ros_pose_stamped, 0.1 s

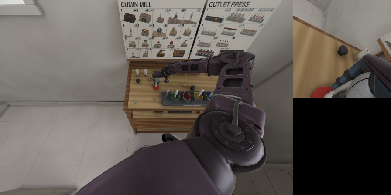R 493 -334 66, 0 0 -100, 87 50 0, 4, tips 11 28 105, 21 44 106, 5 46 105, -8 34 51, -18 34 46. Base. Head -30 57. Camera 111 -38 612, 47 -27 -84, -50 -87 0
pose: {position: {x: 0.4926, y: -0.3344, z: 0.0659}, orientation: {x: 0.500, y: 0.866, z: -0.001, w: 0.001}}
gripper: {position: 0.0044}
thumb: {thumb_x: 0.0112, thumb_y: 0.0278, thumb_z: 0.1049}
index: {index_x: 0.0208, index_y: 0.0437, index_z: 0.1061}
middle: {middle_x: 0.0048, middle_y: 0.0459, middle_z: 0.1055}
ring: {ring_x: -0.0085, ring_y: 0.0344, ring_z: 0.0511}
little: {little_x: -0.0184, little_y: 0.0340, little_z: 0.0460}
base: {forward: 0.0000, left: 0.0000, turn_left: 0.000}
head: {pan: -0.520, tilt: 0.999}

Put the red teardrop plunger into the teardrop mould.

pose: {position: {x: 0.4920, y: -0.3348, z: 0.0711}, orientation: {x: 0.501, y: 0.866, z: -0.001, w: 0.001}}
gripper: {position: 0.0000}
thumb: {thumb_x: 0.0131, thumb_y: 0.0349, thumb_z: 0.1028}
index: {index_x: 0.0192, index_y: 0.0386, index_z: 0.1041}
middle: {middle_x: 0.0047, middle_y: 0.0446, middle_z: 0.1049}
ring: {ring_x: -0.0085, ring_y: 0.0346, ring_z: 0.0510}
little: {little_x: -0.0182, little_y: 0.0341, little_z: 0.0460}
base: {forward: 0.0001, left: 0.0001, turn_left: 0.000}
